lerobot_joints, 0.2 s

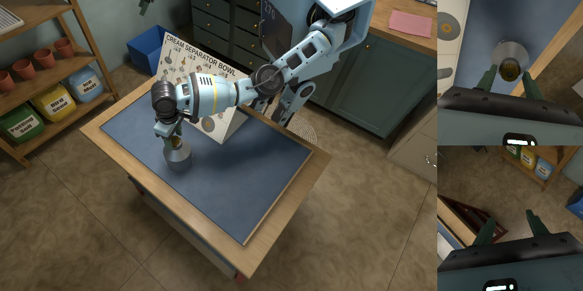R joints 110 64 -109 93 -108 54 43, 577 -440 215, 56 -7 -83, -12 -99 0, 66. L joints 83 23 -51 39 -124 98 145, 623 341 159, 0 0 -100, 69 72 0, 55. Torso joints 514. Base. Camera 655 889 903, -19 -53 -83, -94 34 0
{"right_j1.pos": 110.3, "right_j2.pos": 63.9, "right_j3.pos": -109.4, "right_j4.pos": 92.6, "right_j5.pos": -108.3, "right_j6.pos": 54.4, "right_j7.pos": 43.3, "right_grip.pos": 60, "left_j1.pos": 83.0, "left_j2.pos": 23.4, "left_j3.pos": -51.4, "left_j4.pos": 39.3, "left_j5.pos": -123.9, "left_j6.pos": 98.1, "left_j7.pos": 144.9, "left_grip.pos": 50, "t1.pos": 514.0, "forward.pos": 0.0, "left.pos": 0.0, "turn_left.pos": 0.0}

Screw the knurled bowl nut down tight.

{"right_j1.pos": 110.3, "right_j2.pos": 63.9, "right_j3.pos": -109.4, "right_j4.pos": 92.6, "right_j5.pos": -108.3, "right_j6.pos": 54.4, "right_j7.pos": 43.4, "right_grip.pos": 60, "left_j1.pos": 83.3, "left_j2.pos": 23.0, "left_j3.pos": -51.5, "left_j4.pos": 38.3, "left_j5.pos": -124.0, "left_j6.pos": 98.1, "left_j7.pos": 145.1, "left_grip.pos": 50, "t1.pos": 514.0, "forward.pos": 0.0, "left.pos": 0.2, "turn_left.pos": 0.0}
